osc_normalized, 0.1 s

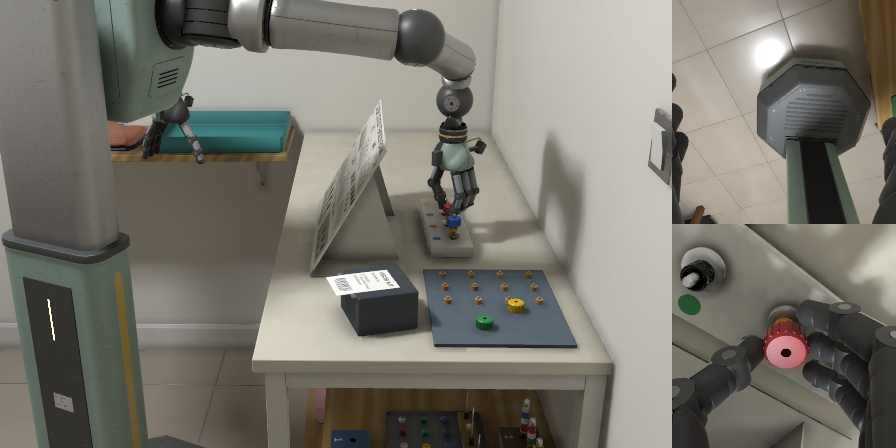R 481 -541 79, 0 0 -100, -40 -92 0, 25, tips 0 -21 144, 23 17 146, 0 22 147, -23 19 146. L 454 171 112, 0 0 -100, 0 -100 0, 126, tips 0 76 145, 23 -74 147, 0 -74 147, -23 -74 147. Base. Camera -1171 -1075 721, 83 41 -37, 44 -90 -1

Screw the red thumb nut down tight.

[0.004, -0.002, 0.002, 0.005, 0.004, -0.357, 0.84, 0.000, 0.000, 0.000, 0.000, 0.000, 0.000, 0.000, -0.008, -0.001, 0.000, 0.000, 0.000, 0.000, 0.000, 0.000, 0.000, 0.000, 0.000, -1.00, 0.000, 0.000, 0.000, 0.000, 0.000, 0.000, 0.000, 0.000, 0.000, 0.000, 0.000, 0.000, 0.000, 0.000, 0.000]
